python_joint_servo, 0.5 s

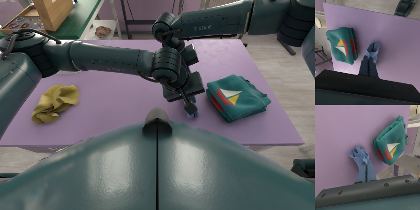R joints 98 12 -111 82 -83 103 69, 455 -126 939, -15 -50 -85, 0 -86 50, 3. L joints 81 13 -92 112 -115 62 -75, 361 -121 937, 16 -49 -86, 0 87 -49, 3. Torso joints 396. Base. Head 0 57. Camera 99 0 1310, 54 0 -84, 0 -100 0
right.servo_j([1.705, 0.216, -1.937, 1.434, -1.447, 1.803, 1.206])
right.gripper.move(0.003)
left.servo_j([1.417, 0.229, -1.612, 1.946, -2.008, 1.080, -1.309])
left.gripper.move(0.003)
torso.move(0.396)
base.move(0.000, 0.000, 0.000)
head.move(-0.001, 1.000)

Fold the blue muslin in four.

right.servo_j([1.648, 0.073, -1.952, 1.300, -1.452, 1.819, 1.227])
right.gripper.move(0.000)
left.servo_j([1.359, 0.377, -1.643, 2.042, -2.077, 0.999, -1.338])
left.gripper.move(0.002)
